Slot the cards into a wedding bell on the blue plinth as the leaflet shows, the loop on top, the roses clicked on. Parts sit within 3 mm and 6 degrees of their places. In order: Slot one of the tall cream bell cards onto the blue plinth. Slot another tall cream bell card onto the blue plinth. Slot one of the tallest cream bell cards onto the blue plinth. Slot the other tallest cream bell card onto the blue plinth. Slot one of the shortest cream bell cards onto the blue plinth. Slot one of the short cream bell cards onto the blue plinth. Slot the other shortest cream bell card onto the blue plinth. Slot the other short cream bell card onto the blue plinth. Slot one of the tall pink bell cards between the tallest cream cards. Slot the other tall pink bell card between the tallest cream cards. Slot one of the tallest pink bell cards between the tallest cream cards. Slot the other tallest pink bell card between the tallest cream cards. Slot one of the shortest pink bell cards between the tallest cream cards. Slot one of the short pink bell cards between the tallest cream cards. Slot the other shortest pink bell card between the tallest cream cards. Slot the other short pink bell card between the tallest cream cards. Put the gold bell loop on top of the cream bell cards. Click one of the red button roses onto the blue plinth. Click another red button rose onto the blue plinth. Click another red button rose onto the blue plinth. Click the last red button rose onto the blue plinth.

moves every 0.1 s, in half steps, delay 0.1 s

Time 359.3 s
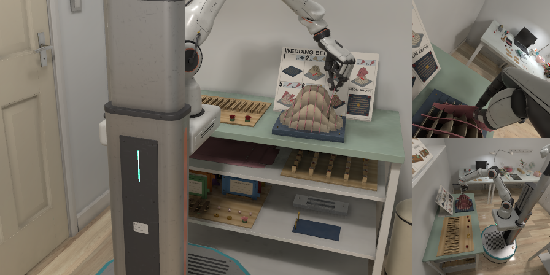C520 R625608689493600502591507459000t522557677i524575678m509564589r485561579l469560572e521496642

R498522499501500503500
R496514500503500508500
R494506500505500515500
R494502498506500522500
R499504497509500525500
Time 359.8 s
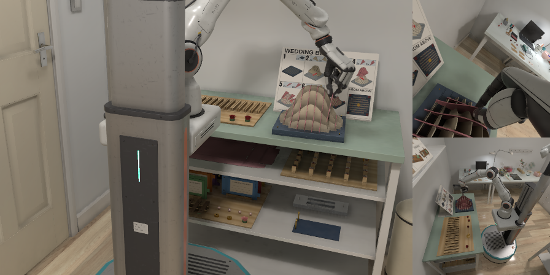C520 R624613689483598505590518460000t522557677i524575678m509564589r485561579l469560572e526499643

R503510497509500525500
R503514497508500524500
R501522498507500520500
R498528499506500513500
R496530499
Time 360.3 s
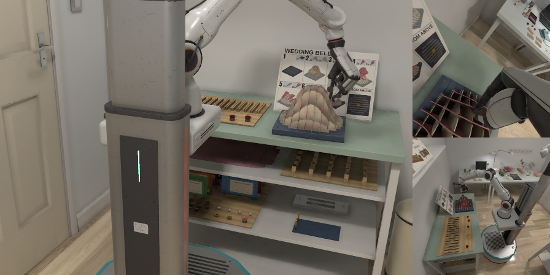C520 R625618689464593511585537462000t522556677i524575678m509564589r485561579l469560572e534506643

R498526499503500503500
R498522499502500505500
hold
hold
R496502500t503514495i502490496
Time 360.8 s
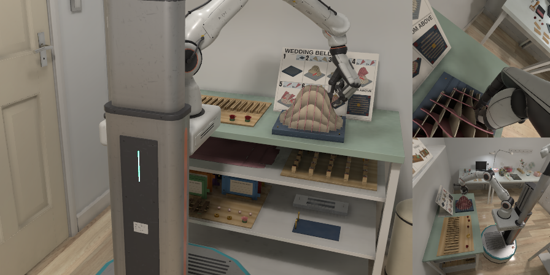C520 R625622689462592512584540462000t522555677i524575678m509564589r485561579l469560572e537509644

hold
Rt502511496i501493497
Rt501503499i500497499
Rt500499500i499500500
Rt500499500i500501500
Rt500499500i500502500
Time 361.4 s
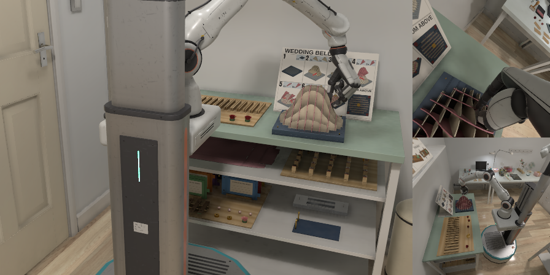C520 R625623689461592512584540462000t521554677i523576678m509564589r485561579l469560572e537509644

Rt500498500i500503500
Rt500496500i499504500
Ri499504500
Rt501496500
Rt501499500i500501500m500499502r501499502l500499502
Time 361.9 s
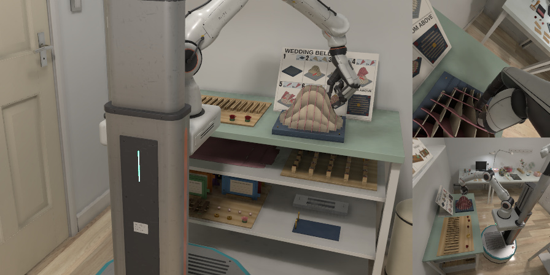C520 R625623689461591512583540462000t521550677i523580678m509564589r485561579l469560572e537509644

R498494499
R501478498t500499500
R506458496t500495500i500504500m500500503r500499503l500500502
R506440496t500494500i499505500m500499507r500500505l500499502
R499428497t500497500m500499505r499499505l502497505
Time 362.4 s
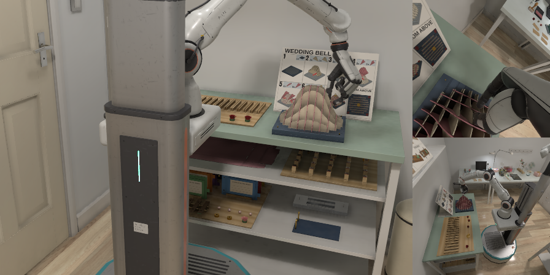C520 R626615689461592512583540462006t522546677i523584678m509562594r486559584l468558575e535507643

R489412502m500497506l501499504
R472404506t500501500m500498506r499500503l501500502
R438422516t500501500r500500503l500500502
R406454526500498500500t500501500m499500503r500500503l500500503
R388488533498496499500m499501502r500500503
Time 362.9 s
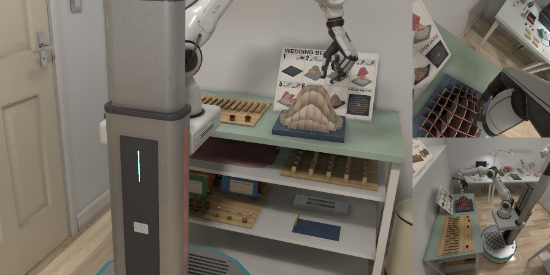C520 R614596692462592512584539463006t522546677i522586678m509560602r486558589l469557580e523496640

R384510534m499501502r500500503l501500502
R382520533l501500502
R382520531500498500500m500501502r500499502
R382522531498496499500i501500500m500501502l501499502
R382522533498496499500m499501501r500499501
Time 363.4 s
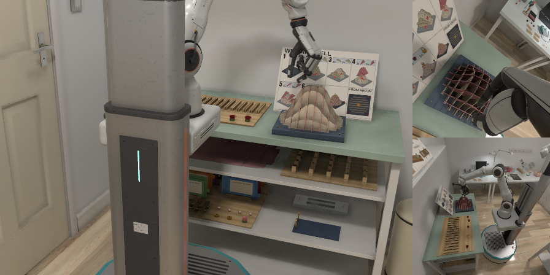C520 R586600700464593511585537464006t522547677i522586678m509561605r486558593l469557583e509488638

R384522534499494497500
R382522533498492495500
R382522533498490493500
R382522533498490493500
R384522534498488493500
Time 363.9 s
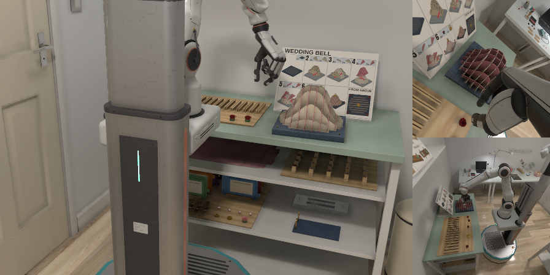C520 R551607710470595506591530470006t522547677i523586678m508561605r486557594l470556584e492483636

R386520533497486490500
R384522534498486489500
R382522533499484487500
R382522533500482485500
R380522532500480485500
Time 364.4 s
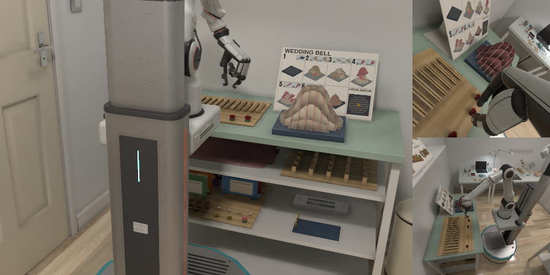C520 R520613719484599501597516483006t522547677i523586678m508561605r486557594l470556584e483482638

R382524533500480485500
R384524532502480484500
R391522530502480484500m499500500
R402520526501482487500
R416520523502484490500
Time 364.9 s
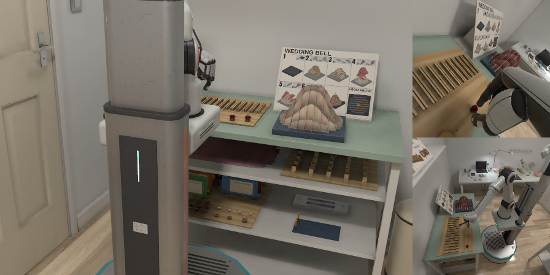C520 R490619728502600500600498501006t522547677i523586678m507562605r486557594l470556584e471486648

R433520517503488493500i501500500m499500500
R449522514502490494500
R464524510501492496500
R481516505i501500500
hold
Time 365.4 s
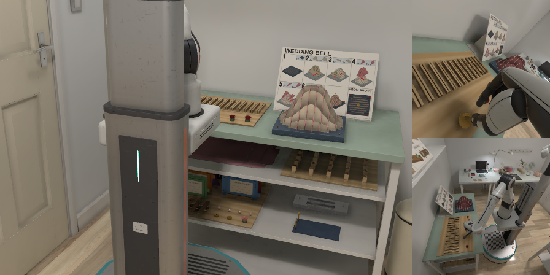C520 R477625731509600501599491509006t522547677i525586678m506562605r486557594l470556584e463490654

hold
hold
R501498498
hold
R503498499m499500500
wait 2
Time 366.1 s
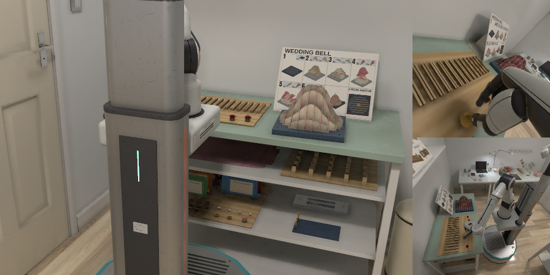C520 R477625732508600502599492509006t522546677i526585678m506562605r486557594l470556584e463490654

R503498497
hold
hold
R501518498i500501500m499500500
R500538496
R500542496i501501500
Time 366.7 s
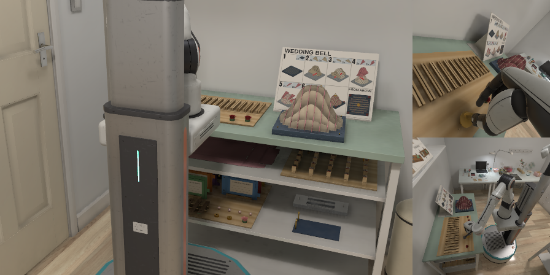C520 R477628731508600502599492509006t522546677i526585678m505562606r486557594l470556584e463492656

R501534496m499500500
R501528498
R501522496m499500500
R501512498m499500500
Ri501501501
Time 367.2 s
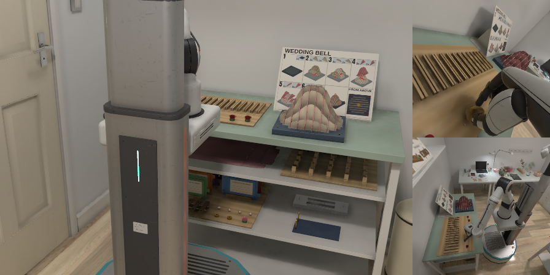C520 R477637731508600502599492509006t522546677i527585678m504562606r486557594l470556584e461495661

Rm499500500
Ri501501500m498500500
Rt500503500i501499500
Rt500505500i501497500
Rt500505500
Rt500505500i501497500m499499500
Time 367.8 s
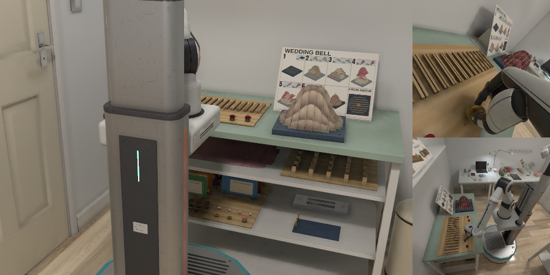C520 R477637731508600502599492509001t522551677i530583678m502562606r486557594l470556584e461495661

Rt500505500i501497500m498500500
Rt500505500i501497500
Rt499505500i500497500
Rt499505500i500497500
Rt500503500i500496500
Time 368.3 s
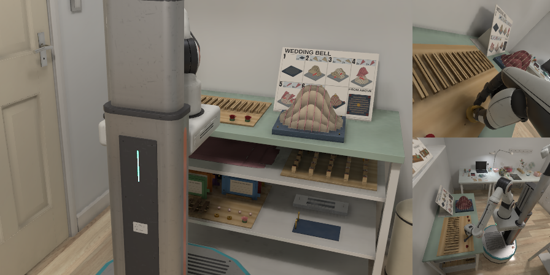C520 R477637731508600502599492509000t521557677i531579679m501562606r485558594l470556584e461495661

Ri500496500
R506494496i500496500
R523478492500498500500t500503499i498499499m502500499
R544458487500496500500t501507498i498495498m503500497r500500498l500500498
R568448479500494500500t501511496i498492496m504499495r500500496l501500496
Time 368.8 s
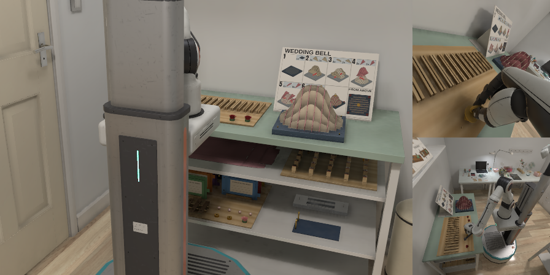C520 R480634730508600502599492510000t521560677i530576678m502562606r486557594l470556584e462494659

R585446475500492500500i498491497m503499495r500500496
R593446472501492498500t502510497m502500495r500500496l501501496
R597444471501492498500i498491497m502500495r500500496l501501496
R602444469501490498500m502500496r500501496
R602446469501490498500i499491496m502500496r500501496l500501497
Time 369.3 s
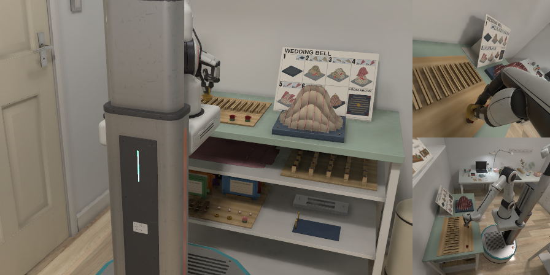C520 R507618723507600502598493519000t519562676i527576678m507562597r486557586l470557578e476482638

R602446469501490498500i499491497m501500496r500501496l500501497
R602448469501486498500m501500496r500501496l500501497
R605452468501484496500m500501496r500501496l500501497
R607454467501482496500r500501497
R607458467501478496500i499491496m501502498r499502498l500501498
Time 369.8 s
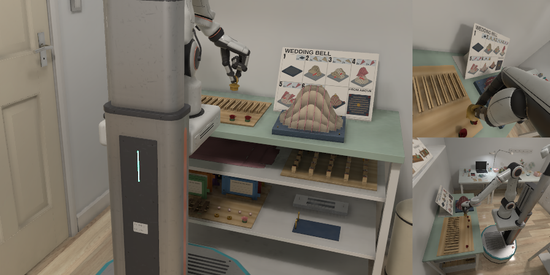C520 R533606716506600504595493531000t519561676i525576678m508562591r486559581l469558573e480479622

R605460468501476496500m501501498
R595468473501478496500t504510497r499502499
R580474478501480496500
R571478478501480498500t505509497
R556482483501484498500
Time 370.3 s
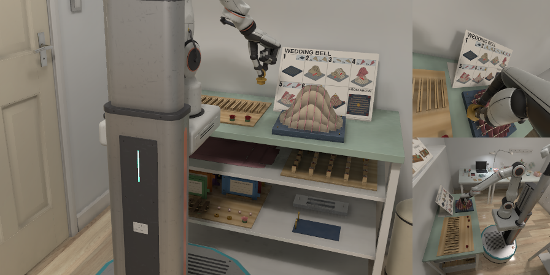C520 R559597708505600505585493553000t518561676i523576678m509564589r485561579l469559572e480478614

R541486488501488496500
R534490490501490498500
R534490490501490498500
R534490490501490498500
R532492489501490498500
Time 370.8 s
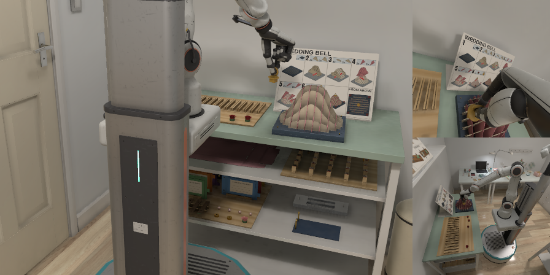C520 R568595706505600506579492561000t518561676i523576678m509564589r485561579l469559572e481478615

R532492489501490498500
R532492489501490498500
R530494488500490500500
R532494489500488500500
R532494489500488500500
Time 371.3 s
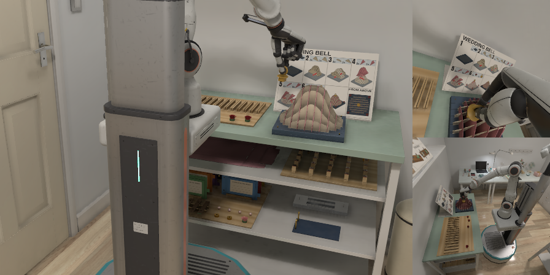C520 R577593703505600507572492569000t518561676i523576678m509564589r485561579l469559572e484479617

R532494491501488498500
R530494490501488498500
R544492485500484500500
R561490481502478501500
R570488480502474501500
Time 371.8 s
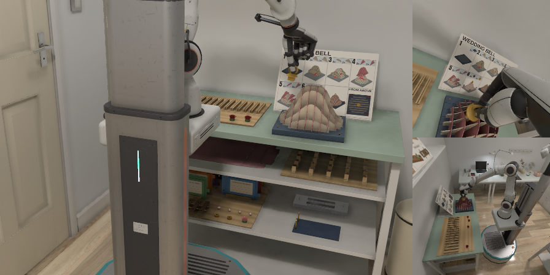C520 R588591700504600507562492578000t518561676i523576678m509564589r485561579l469559572e490479620

R568490479500474500500
R561494481501476498500
R552500484503480499500
R539504487502484501500
R524508492500490500500
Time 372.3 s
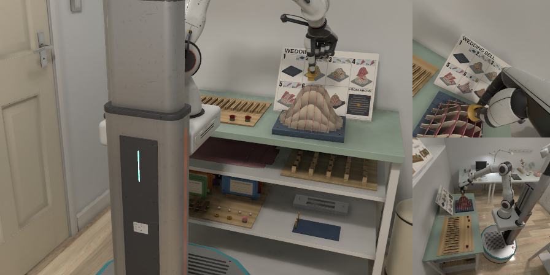C520 R604590696502600509543491590000t518561676i523576678m509564589r485561579l469559572e506484623

R513508494
R506504496501498498500
R503502499
R500502500500500500500
hold
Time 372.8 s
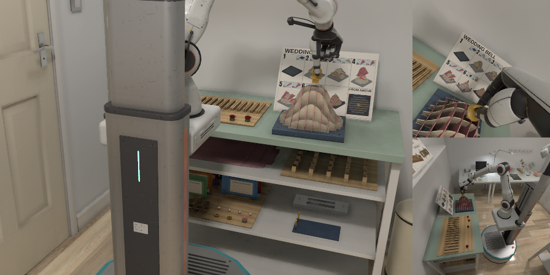C520 R608592695502600509540491591000t518561676i523576678m509564589r485561579l469559572e512486624

hold
hold
hold
hold
hold
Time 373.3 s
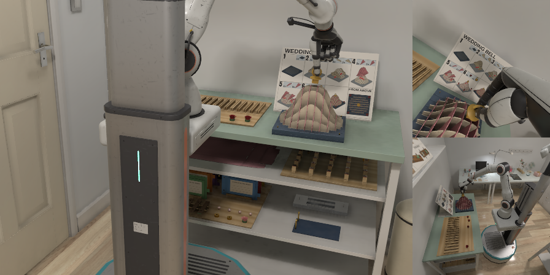C520 R608592695502600509540491591000t518561676i523576678m509564589r485561579l469559572e512486624

hold
hold
R496498499
hold
hold
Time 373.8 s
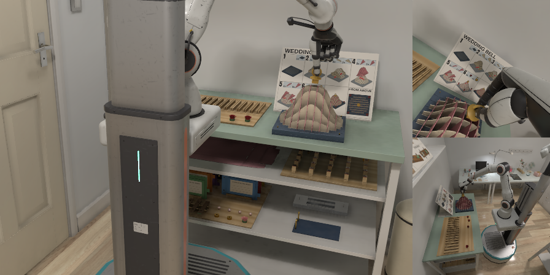C520 R608592695502600509540491591000t518561676i523576678m509564589r485561579l469559572e511486624

R496498500499504497500
R494498500497508497500
R492498499498510495500
R494498498498510495500
R494500498498510495500
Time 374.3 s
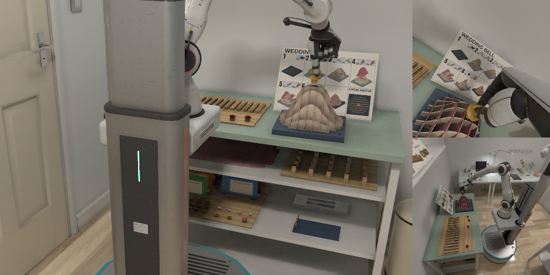C520 R607592695505600507545491589000t518561676i523576678m509564589r485561579l469559572e509485624

R496500500498510495500
R496502500498508495500
R496504500
hold
hold
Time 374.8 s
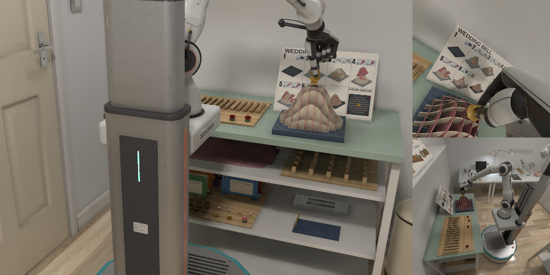C520 R606593695509599505550491586000t518561676i523576678m509564589r485561579l469559572e505483624

hold
hold
hold
hold
hold
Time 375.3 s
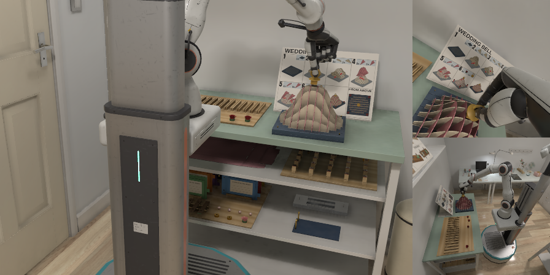C520 R606593695509599505550491586000t518561676i523576678m509564589r485561579l469559572e505483624

R501504498500502500500
R501510498500504500500
R499512497
R498510499
hold
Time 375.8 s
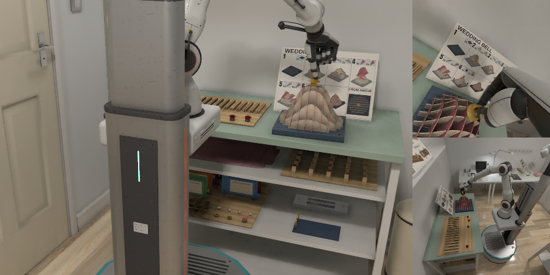C520 R607596695509599505552491585000t518561676i523576678m509564589r485561579l469559572e506484624

R498500499
hold
hold
R498490499
R498484499
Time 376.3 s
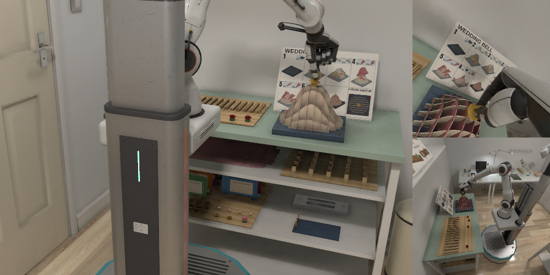C520 R607596695509599505552491585000t518561676i523576678m509564589r485561579l469559572e506484624

R498482499
R498486499
hold
hold
hold
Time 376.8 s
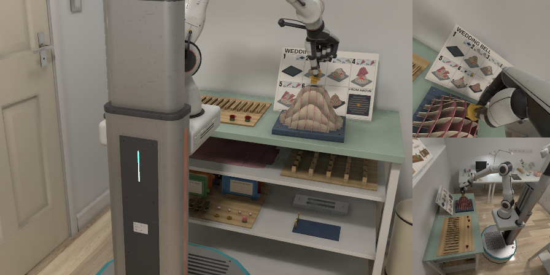C520 R606593695509599505552491585000t518561676i523576678m509564589r485561579l469559572e505483624

hold
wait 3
R498498499498500495500
R496498500495500490500
R495498502494500487500
R495500502494502489500
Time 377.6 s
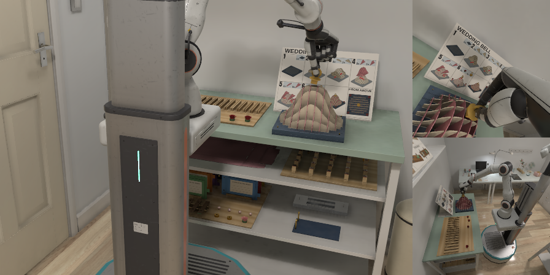C520 R606593695514599503551490585000t518561676i523576678m509564589r485561579l469559572e503483624

R495502502494502489500
R495500502494500489500
R495502502497500492500
R497504501498500495500
R498506499
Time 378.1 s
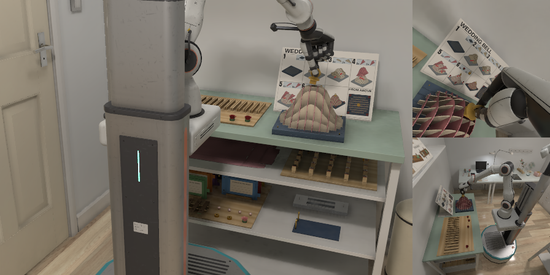C520 R606594695522598498551490585000t518561676i523576678m509564589r485561579l469559572e500482624

hold
hold
hold
hold
hold
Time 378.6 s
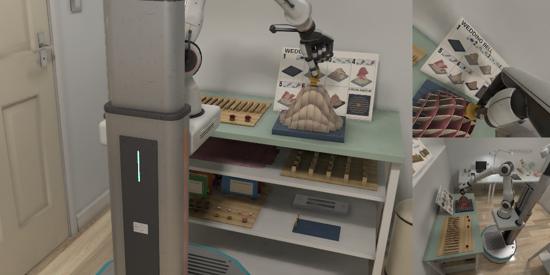C520 R606594695523597498551490585000t518561676i523576678m509564589r485561579l469559572e500482624

hold
R496496499500500496500
R496494499497500490500
R494494500495500490500
R496494500494500489500
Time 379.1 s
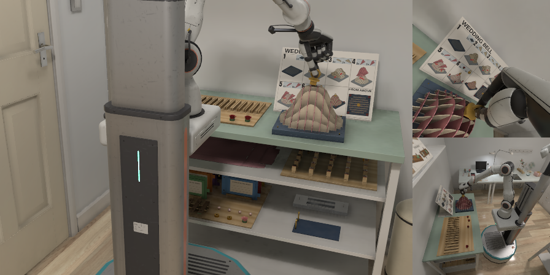C520 R606594695527596496551489586000t518561676i523576678m509564589r485561579l469559572e498481623

R496494499494500489500
R496496500495500490500
R496502499498500493500
R496504499500500496500
R499502497
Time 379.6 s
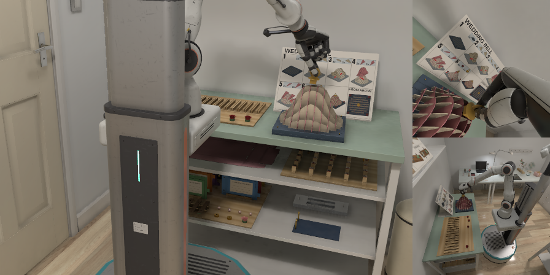C520 R606593695535593493550488586000t518561676i523576678m509564589r485561579l469559572e496481623

hold
hold
hold
hold
hold
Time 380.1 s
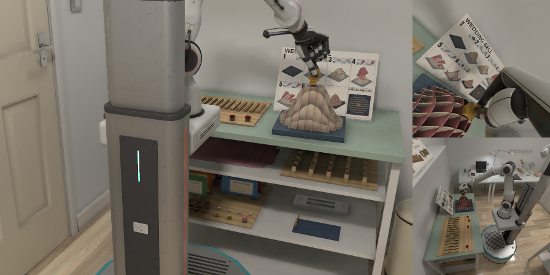C520 R606594695535593493550488586000t518561676i523576678m509564589r485561579l469559572e496481623

hold
R497498501497500497500
R497496501497500492500
R497496501496498488500
R496496499496498488500
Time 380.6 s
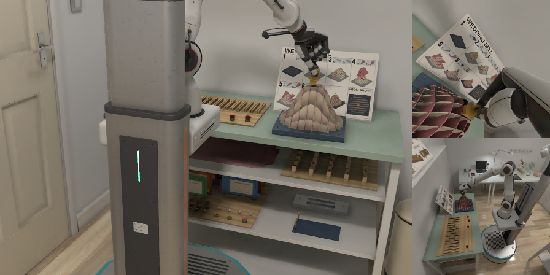C520 R606593695539592491549488586000t518561676i523576678m509564589r485561579l469559572e495481623

R498500499497498492500
R498504499
hold
hold
hold
